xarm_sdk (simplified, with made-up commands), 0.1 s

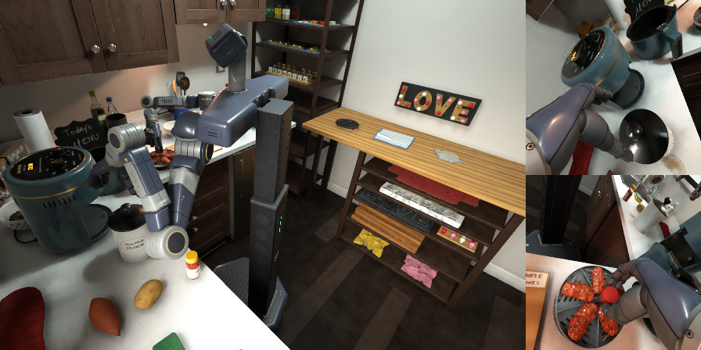R 553 -127 103, -1 0 -100, -63 77 1, 34, tips 15 22 124, 24 71 125, 6 72 125, -10 40 66, -22 39 60. L 271 374 281, 0 0 -100, -100 0 0, 96, tips 15 12 123, 21 -106 124, 4 -106 125, -13 -107 122, -28 -104 102. Base. Camera -386 853 818, 28 -78 -56, -93 -37 5
right.set_servo_cartesian([552.6, -127.4, 103.0, 179.6, -0.3, -140.7])
right.set_gripper_position(299)
right.move_thumb(14.6, 22.4, 124.4)
right.move_index(23.9, 70.8, 125.5)
right.move_middle(6.0, 71.5, 125.1)
right.move_ring(-10.2, 40.0, 66.0)
right.move_little(-21.8, 38.6, 59.9)
left.set_servo_cartesian([270.7, 373.9, 281.0, 179.9, -0.1, -90.0])
left.set_gripper_position(850)
left.move_thumb(15.0, 12.0, 123.1)
left.move_index(21.1, -105.7, 124.2)
left.move_middle(4.0, -106.2, 125.3)
left.move_ring(-12.5, -106.9, 121.6)
left.move_little(-28.1, -104.4, 102.2)
base.move(0.0, 0.0, 0.0)

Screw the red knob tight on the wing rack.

right.set_servo_cartesian([552.6, -129.1, 103.1, 179.7, -0.4, -140.9])
right.set_gripper_position(303)
right.move_thumb(14.7, 22.0, 124.4)
right.move_index(23.9, 70.9, 125.5)
right.move_ring(-10.3, 39.9, 66.0)
right.move_little(-21.5, 38.6, 59.9)
left.set_servo_cartesian([270.2, 372.4, 281.5, 179.9, -0.1, -90.0])
base.move(-0.1, -0.1, 0.0)
